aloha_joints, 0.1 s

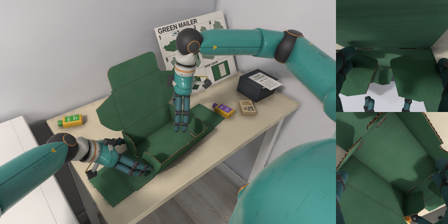R joints 105 58 -64 102 -85 90 102, 509 -107 114, 1 11 -99, -83 56 6, 124, tips 0 -73 145, 12 68 146, -12 67 146. L joints 97 68 -86 99 -42 38 18, 510 64 31, -3 -77 -64, 100 -4 0, 121, tips 0 76 145, 12 -59 147, -12 -67 147. Torso joints 383. Base. Camera 62 297 617, 60 -49 -64, -62 -78 2
[1.700, 1.195, -1.503, 1.731, -0.735, 0.663, 0.317, 0.96, 0.000, 0.076, 0.145, 0.012, -0.059, 0.147, -0.012, -0.067, 0.147, 1.838, 1.019, -1.116, 1.784, -1.488, 1.576, 1.775, 0.98, 0.000, -0.073, 0.145, 0.012, 0.068, 0.146, -0.012, 0.067, 0.146, 0.383, 0.000, 0.000, 0.000]

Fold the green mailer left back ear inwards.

[1.696, 1.191, -1.504, 1.727, -0.734, 0.664, 0.313, 1.00, 0.000, 0.076, 0.145, 0.012, -0.075, 0.146, -0.012, -0.075, 0.146, 1.799, 1.167, -1.086, 1.833, -1.416, 1.555, 1.708, 0.96, 0.000, -0.069, 0.145, 0.012, 0.068, 0.146, -0.012, 0.068, 0.146, 0.385, 0.000, 0.000, 0.000]
